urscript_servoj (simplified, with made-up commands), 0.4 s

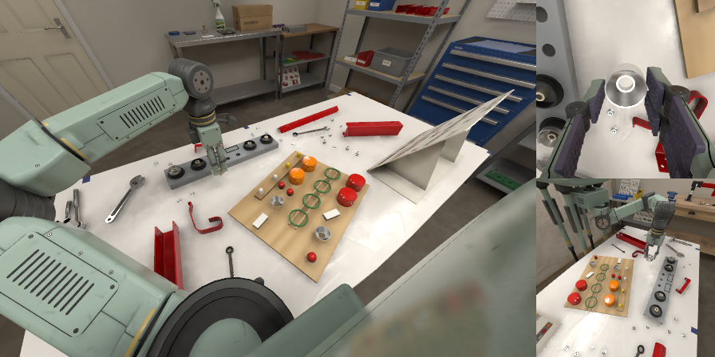R joints -45 108 77 107 68 97 21, 666 -95 120, -1 0 -100, -100 -5 1, 41. Torso joints 577. Base. Head -29 48. Camera 225 -38 505, 59 -32 -74, -48 -88 0
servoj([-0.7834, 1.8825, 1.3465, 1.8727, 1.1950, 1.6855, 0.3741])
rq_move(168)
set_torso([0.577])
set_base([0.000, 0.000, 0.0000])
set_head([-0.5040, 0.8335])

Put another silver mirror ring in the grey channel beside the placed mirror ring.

servoj([-0.7060, 1.8573, 1.4227, 1.5670, 1.2843, 1.7160, 0.6177])
rq_move(187)
set_head([-0.5024, 0.8332])
